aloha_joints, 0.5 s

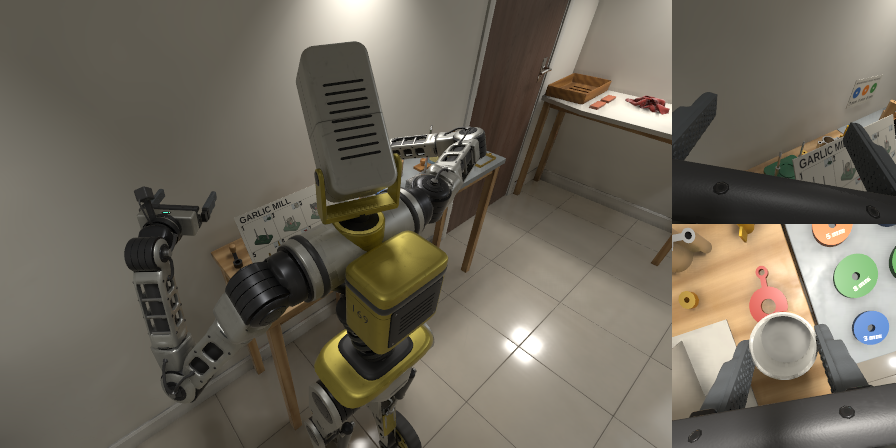R joints 102 76 -118 102 78 -59 -142, 461 -411 144, 31 -4 -95, -12 -99 0, 52. L joints 18 31 27 143 -103 76 -6, 396 218 439, 78 -62 -7, -62 -78 -8, 110. Torso joints 479. Base. Camera -364 355 898, 62 -46 -63, -62 -79 -3
[0.322, 0.542, 0.478, 2.491, -1.805, 1.334, -0.103, 1.00, 1.783, 1.323, -2.056, 1.789, 1.360, -1.028, -2.482, 0.47, 0.479, 0.000, 0.000, 0.000]

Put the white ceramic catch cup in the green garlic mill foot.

[0.322, 0.542, 0.479, 2.492, -1.805, 1.335, -0.103, 1.00, 1.784, 1.324, -2.056, 1.790, 1.360, -1.029, -2.482, 0.38, 0.479, 0.011, 0.000, 0.000]
